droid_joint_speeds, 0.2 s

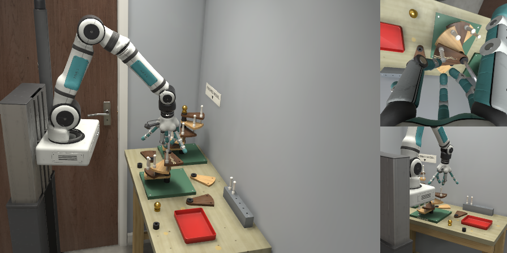R joints -10 12 124 14 40 -61, 487 120 273, 6 17 -98, 49 86 17, 24, tips 0 -20 147, 110 -36 132, 12 16 147, -12 16 147, -106 -35 135. Torso joints 799. Base. Camera 409 -1472 1017, 10 92 -38, 99 -8 7

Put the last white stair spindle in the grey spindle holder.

[-0.02, 0.09, -0.02, 0.10, -0.04, -0.21, 0.84, 0.000, 0.000, 0.000, -0.005, 0.002, 0.004, 0.000, 0.000, 0.000, 0.000, 0.000, 0.000, 0.000, 0.000, 0.000, 0.001, 0.000, 0.000, 0.00]
